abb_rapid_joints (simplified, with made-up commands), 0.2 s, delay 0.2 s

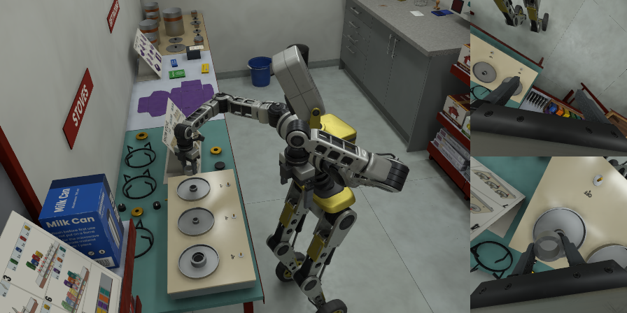R joints 86 62 -84 97 88 -93 9, 455 -330 177, 0 0 -100, -43 90 0, 51. L joints 163 54 -125 94 -49 115 -143, 329 311 490, 0 0 -100, 0 100 0, 110. Torso joints 431. Base. Camera 832 1004 1285, -33 -72 -61, -89 46 -6
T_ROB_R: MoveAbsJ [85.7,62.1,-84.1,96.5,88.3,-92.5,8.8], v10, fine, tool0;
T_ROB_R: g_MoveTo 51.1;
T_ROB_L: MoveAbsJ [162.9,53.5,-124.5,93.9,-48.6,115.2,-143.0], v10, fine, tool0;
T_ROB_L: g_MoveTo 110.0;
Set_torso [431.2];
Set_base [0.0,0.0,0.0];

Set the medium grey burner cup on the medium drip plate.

T_ROB_R: MoveAbsJ [82.9,55.3,-85.2,92.7,85.9,-89.1,11.7], v150, fine, tool0;
T_ROB_R: g_MoveTo 41.2;
T_ROB_L: MoveAbsJ [163.0,53.5,-124.5,93.8,-48.5,115.3,-143.1], v10, fine, tool0;
